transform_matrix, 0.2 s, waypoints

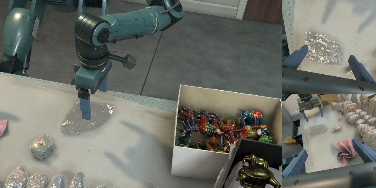R 447 -104 202, 27 82 -50, 95 -31 1, 110. L 471 251 88, -1 0 -100, 98 -20 -1, 100. Camera 1125 401 699, -75 -4 -66, -11 99 6
right matrix: 0.144 0.952 0.271 0.447 0.480 -0.307 0.822 -0.104 0.865 0.012 -0.501 0.202; gripper: 0.110
left matrix: 0.197 0.980 -0.007 0.471 0.980 -0.197 0.003 0.251 0.002 -0.007 -1.000 0.088; gripper: 0.100

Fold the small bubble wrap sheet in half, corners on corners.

left matrix: 0.192 0.981 0.009 0.464 0.981 -0.192 -0.005 0.258 -0.003 0.010 -1.000 0.052; gripper: 0.080
